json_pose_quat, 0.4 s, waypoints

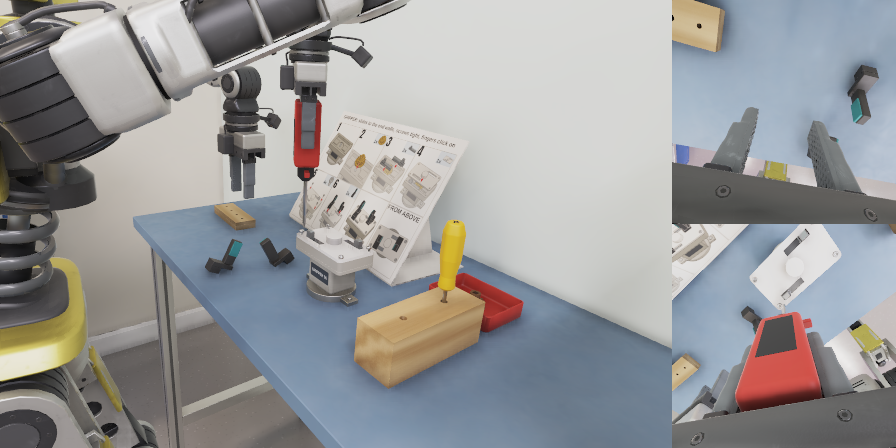R 400 6 1118, 0 0 -100, -39 -92 0, 42. L 357 200 981, 0 0 -100, 11 -99 0, 46. Base. Camera 46 -682 1256, 49 80 -35, 86 -50 6
{"right": {"position": [0.400, 0.006, 1.118], "rotation": [0.002, 0.980, -0.200, 0.000], "gripper": 0.042}, "left": {"position": [0.357, 0.200, 0.981], "rotation": [0.000, -0.998, -0.055, 0.000], "gripper": 0.046}, "base": [0.000, 0.000, 0.000]}

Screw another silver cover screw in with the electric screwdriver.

{"right": {"position": [0.399, 0.015, 1.104], "rotation": [-0.001, 0.979, -0.204, -0.001], "gripper": 0.032}, "left": {"position": [0.357, 0.199, 0.981], "rotation": [0.000, -0.999, -0.054, -0.001]}}
